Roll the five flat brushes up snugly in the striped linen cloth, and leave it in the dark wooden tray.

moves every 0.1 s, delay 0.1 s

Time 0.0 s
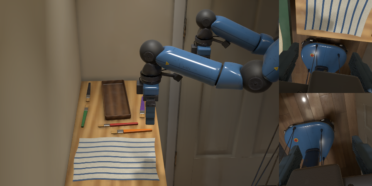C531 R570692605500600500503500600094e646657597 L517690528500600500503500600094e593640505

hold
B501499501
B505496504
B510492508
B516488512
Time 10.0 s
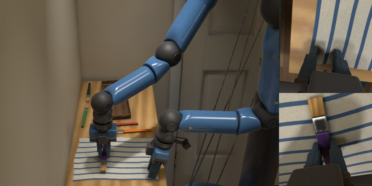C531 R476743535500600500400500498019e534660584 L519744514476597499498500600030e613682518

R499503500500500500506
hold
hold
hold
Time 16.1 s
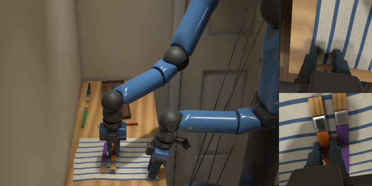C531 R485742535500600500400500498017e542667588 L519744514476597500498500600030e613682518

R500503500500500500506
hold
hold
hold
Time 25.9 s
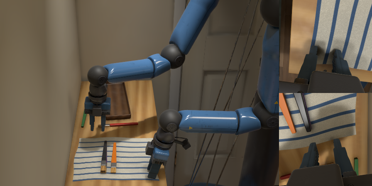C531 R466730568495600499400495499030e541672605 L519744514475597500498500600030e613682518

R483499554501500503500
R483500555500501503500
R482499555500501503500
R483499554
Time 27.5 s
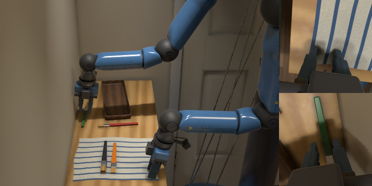C531 R450741604488599499401488501024e535670616 L519744514476597500498500600030e613682518

R500507500
hold
hold
hold
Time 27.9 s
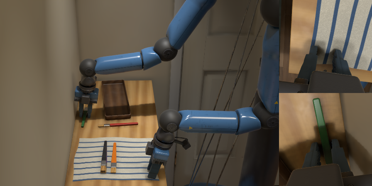C531 R450744604488599499401488501024e535670616 L519744514475597499498500600030e613682518

R500500500500500500476
hold
hold
hold
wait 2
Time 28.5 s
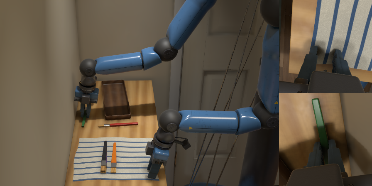C531 R450744604488599499401488501013e535670616 L519744514475597499498500600030e613682518

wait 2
R500480499
R502462495
R511467479501499499500
R521481461501499497500
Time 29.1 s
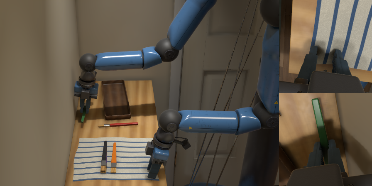C531 R451734602487599499401487501013e537672615 L519744514476597499498500600030e613682518

R526492450500500497500
R528498447500500497500
R529500446500499497500
R528500446499499497500
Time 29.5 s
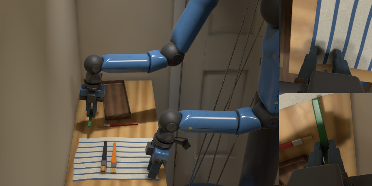C531 R462731580491600500400491500013e542673607 L519744514475597500498500600030e613682518

R528500446499500497500
R528500446500500497500
R528500446500499497500
R528501447500499497500
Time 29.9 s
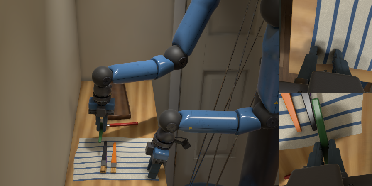C531 R475731555496600500400496499013e544671598 L519744514475597499498500600030e613682518

R525507452500500497500
R521515460499500497500
R512520477
R503521492
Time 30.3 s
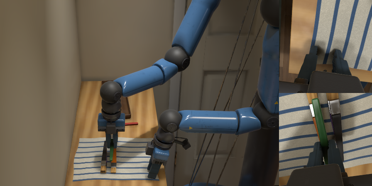C531 R485735536500600500400500498013e544668589 L519744514475597500498500600030e613682518

R500516500
R499508501500499500510
R499503500500499500506
R500500500500500500500
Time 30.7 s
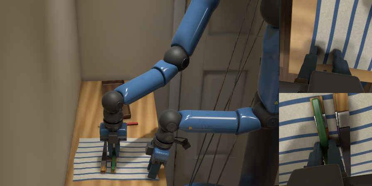C531 R485741535500600500400500498013e543667588 L519744514475597499498500600030e613682518

hold
hold
hold
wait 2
R500494500
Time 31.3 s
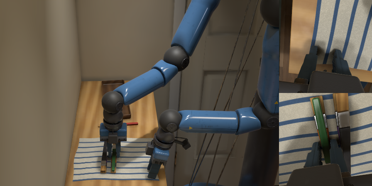C531 R485741535500600500400500498019e543667589 L519744514475597499498500600030e613682518

R498488500500500500540
R491492500500500500540
R486498499500500500540
R489499499500500500540
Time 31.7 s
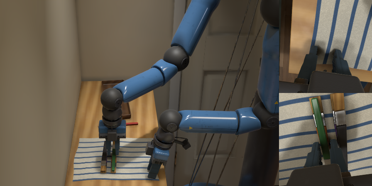C531 R483738535500600500400500498019e541666588 L519744514475597499498500600030e613682518

R496500500500500500540
R499500500500500500539
hold
hold
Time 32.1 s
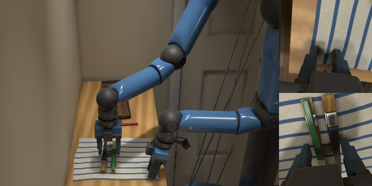C531 R481738535500600500400500498059e540665587 L519744514475597499498500600030e613682518

hold
hold
hold
hold
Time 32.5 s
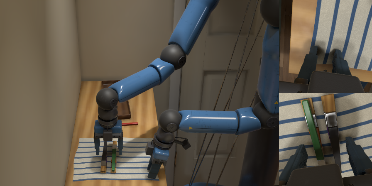C531 R481738535500600500400500498072e540665587 L519744514475597499498500600030e613682518

R500505500
R500511500
R500513500
R500512500
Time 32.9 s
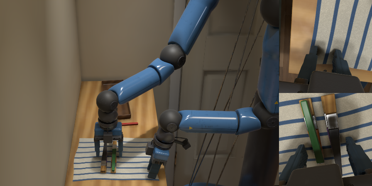C531 R481742535500600500400500498072e539664587 L519744514475597499498500600030e613682518

R500507500
hold
hold
R500500500500500500462
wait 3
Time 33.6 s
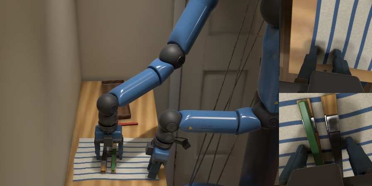C531 R481744535500600500400500498072e539664586 L519744514475597499498500600030e613682518

hold
hold
hold
hold
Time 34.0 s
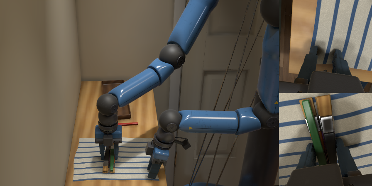C531 R481744535500600500400500498038e539664586 L519744514475597499498500600030e613682518

hold
hold
R500500500500500500507
R500499500
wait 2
R500499500500500500512
hold
R500499500
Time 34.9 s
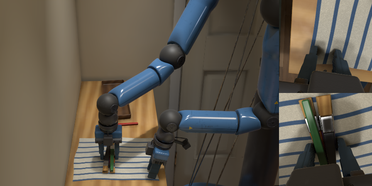C531 R481743535500600500400500498049e539664587 L519744514475597500498500600030e613682518

hold
hold
hold
R500482500500501500484
R501465503500503500500
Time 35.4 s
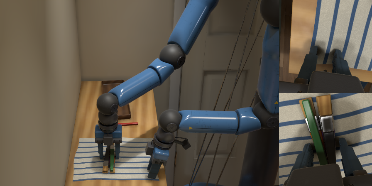C531 R481742535500600500400500498049e540665587 L519744514475597500498500600030e613682518

R504469516500513500500
R506482530500525500500
R508492537500530499500
R508497539500532499500
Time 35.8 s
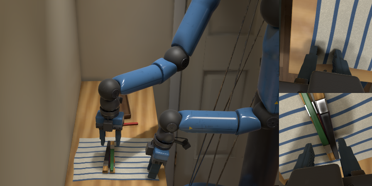C531 R483730544499600499403500524033e546672596 L519744514475597500498500600030e613682518

R508500538501532500500
R508500538501532500500
R509499538500532499500
R508499538500532499500
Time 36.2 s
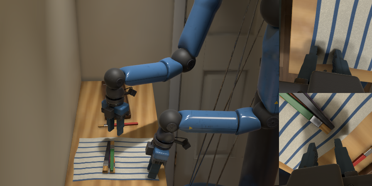C531 R487730561500600499426500567033e555677607 L519744514475597500498500600030e613682518

R508499538501532500500
R508499538501532500500
R508499538500532500500
R508500535500529500500
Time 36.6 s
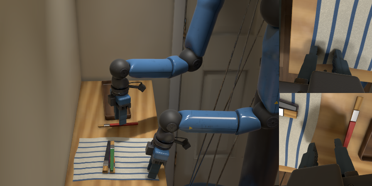C531 R490729578500600500467500594033e563680615 L519744514475597500498500600030e613682518

R505500521500517500500
R501500506501506500500
R500500500501501499500
hold
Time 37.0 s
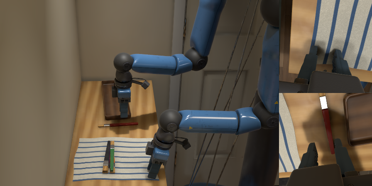C531 R492729586499600500489500599033e565681617 L519744514475597499498500600030e613682518

hold
R488517502500499500494
R479533505
R484532504
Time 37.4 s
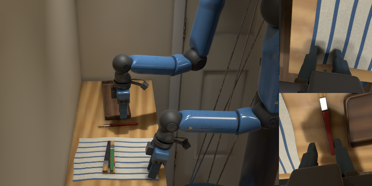C531 R489734587500600500488500599033e562680616 L519744514475597499498500600030e613682518

R494525501
R499515500
R501507500
hold
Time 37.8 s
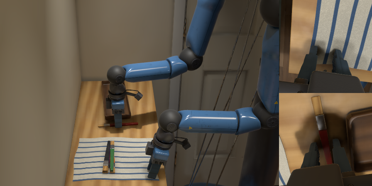C531 R486744587500600500488500599027e561680615 L519744514475597499498500600030e613682518

R500501500
R499500500500500500473
hold
R500500500
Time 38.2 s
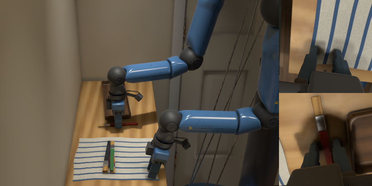C531 R486744587500600500488500599027e561680615 L519744514475597499498500600030e613682518

hold
hold
hold
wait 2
R500481499
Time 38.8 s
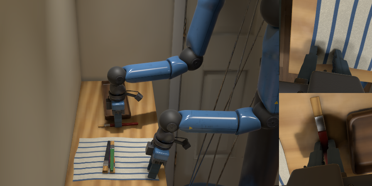C531 R486744587500600500488500599012e561680615 L519744514475597500498500600030e613682518

R500463496500497500500
R499467483500486500500
R497479470500475500500
R495490462500470500500
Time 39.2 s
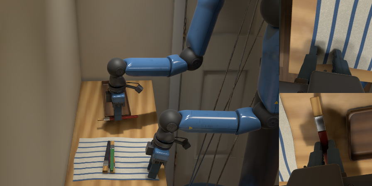C531 R486732582500600500474500596012e558679613 L519744514475597499498500600030e613682518

R495496460500469500500
R496498460500468500500
R496499460500468500500
R496499460499468500500
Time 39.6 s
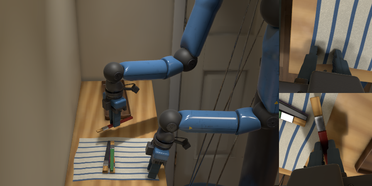C531 R484730565500600500431500573012e551676605 L519744514475597499498500600030e613682518

R496498460499468500500
R496498460500468500500
R496500461500468500500
R495506462499469500500
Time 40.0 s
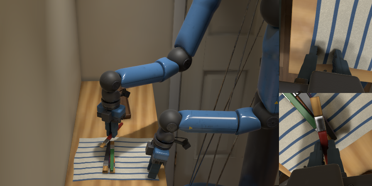C531 R482730547500600500405500531012e544670594 L519744514475597499498500600030e613682518

R496512466499472500500
R498517480500483501500
R499519493
R500514499
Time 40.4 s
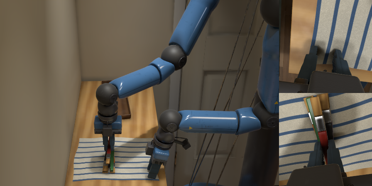C531 R481736535500600500400500498012e540665587 L519744514475597500498500600030e613682518

R500507500499500500510
R500503501500500500506
hold
hold
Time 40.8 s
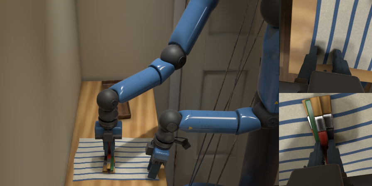C531 R481739535500600500400500498022e540665587 L519744514475597499498500600030e613682518

hold
hold
hold
hold
R497483502500505501512 L501486500
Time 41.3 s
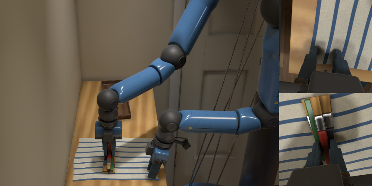C531 R481739535500600500400500498018e540665587 L519744514475597500498500600030e613682518

R493469506499511502500 L499471499
R488477511499520504500 L487470499
R485493515499528506500 L474477499500500501500
R482501517498531507500 L463486498500500502500
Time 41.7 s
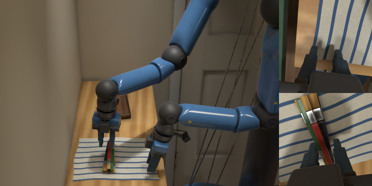C531 R477730539495600500402495521030e541667591 L515733514475597500498500600030e608682518

R481502517497532507500 L455494497500500502500
R481502516496532507500 L451499497500500502500
R481502516495531507500 L450501497500500503500
R482502517494531507500 L449501497500500503500
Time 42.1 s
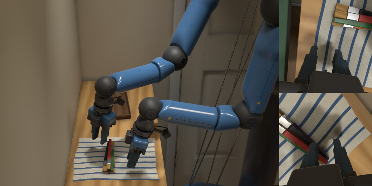C531 R469731546484599500425488565030e542669595 L495731513472596500498500600030e589681517

R483502517493531507500 L449501497500500503500
R482502517492531507500 L450502497500500503500
R482502517491531507500 L449502496500500503500
R482502517491531507500 L449502496500500503500
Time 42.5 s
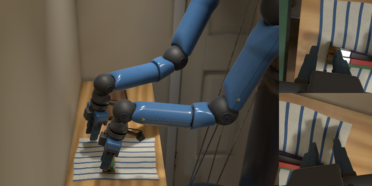C531 R461732554473596499465491593030e543671599 L472732512469595500498500600030e568674516

R483501515491528506500 L453501497
R490500509494517504500 L471500498500500502500
hold
hold
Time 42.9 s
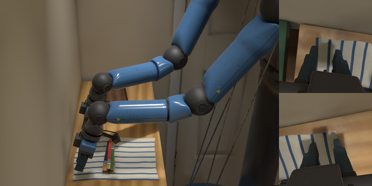C531 R455733559466594499498500600030e544672601 L456733511466594500498499600030e555667515

hold
R501500500
hold
R493507500 L493507501
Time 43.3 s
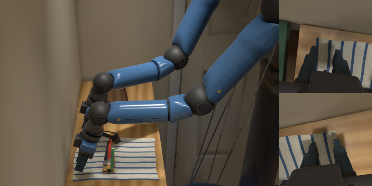C531 R455732559465594499498500600030e544672601 L456732511466594500498499600030e556667515

R482517500 L481517501
R480522500 L479522500
R488521500 L488521500
R496516500 L497516500
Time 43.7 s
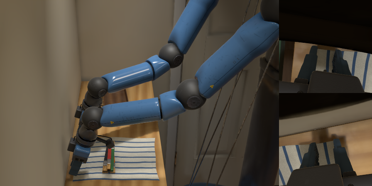C531 R449740559466594499498500600030e536667598 L450740511466594500498499600030e545659515

R501509500 L501509500
R502502499500500500470 L502503501499500500470
R501502498500500500500 L501502502
R500502496 L500502503
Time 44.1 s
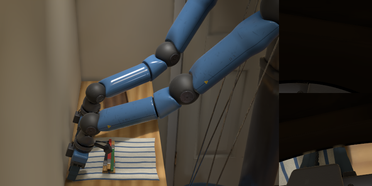C531 R449743559466594499498500600030e535666597 L450743511466594499499500600030e543657515

R500502495 L500502505
R500502494 L500502506
R501502495 L501502505
R501502497 L501502504
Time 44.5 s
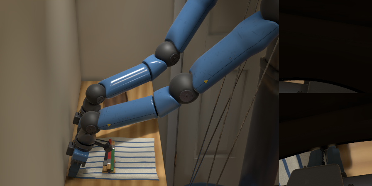C531 R448743557465594499498500600002e535666596 L449743513466594499498500600002e543657516

hold
R500502499
hold
L501502500501500500500
hold
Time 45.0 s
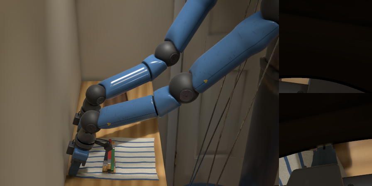C531 R448743556465594499498500600002e534666596 L449743514466594499499500600002e543657516

hold
R506493500500500502500 L506494501500500501500
R513484500500500503500 L513485501500500503500
R517478501500500504500 L517479501500500505500
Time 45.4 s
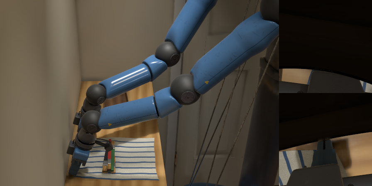C531 R450741556464593499498500600002e540669598 L451742514464593500498500600002e550663516

R522475501500500506500 L522476501500500506500
R527476501499501507500 L527476501500500506500
R530480501499501507500 L530479501500500507500
R532484501500500507500 L532484501500500507500
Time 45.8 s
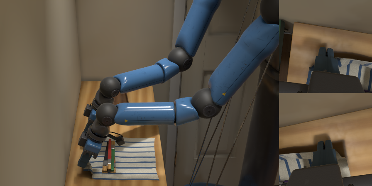C531 R461731556456590499498501600002e554677604 L461732514456590499498500600002e569675517

R534490501500500508500 L533489501500500508500
R534495501500500510500 L533494501500500510500
R531504501500500511500 L531503501499500511500
R527512501500500510500 L528511501499500510500
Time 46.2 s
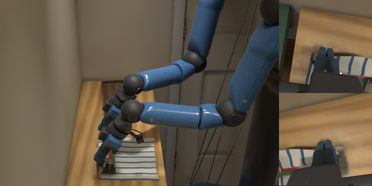C531 R475727557444583499498500600002e569681612 L475728514444583499498500600002e591681517

R521516500500500508500 L521515501500500508500
R515518500500500506500 L515517500500500506500
R512519500499500504500 L512519500500500505500
R511517500499500503500 L511517500500500504500
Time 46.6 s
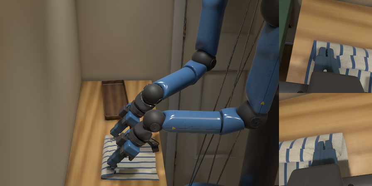C531 R484735557435576499498500600002e575682617 L484735514435576499498500600002e603682518

R507510500 L507510500
R503505501500500500520 L502504500500500501520
R500501503 L500501498
R499501504 L500501496
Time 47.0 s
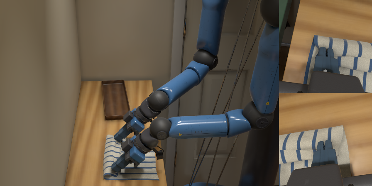C531 R486739557433574498498501600002e576682619 L487739514433574499498500600002e605682518

R500500504 L500500495
R500499504 L500500496
L500499498
hold
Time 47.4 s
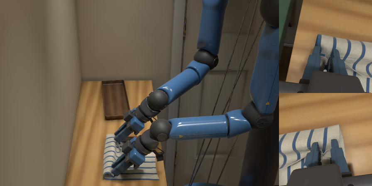C531 R486739559433574498498501600022e577682619 L486739512433574499498500600022e605682518

hold
hold
hold
R504484500501500498508 L504484500500500497508
R511471501501500493500 L511470500500500493500
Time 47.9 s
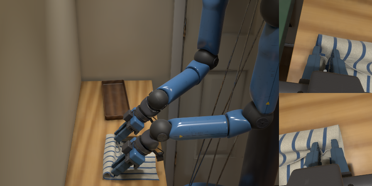C531 R486738559434575499498500600022e577682620 L487738512433575499498500600022e605682518

R525480502500500484500 L526479500501500484500
R538495503500500475500 L540495500501500475500
R544502502501500471500 L545502500501500470500
R545504502501500470500 L546504499501500469500
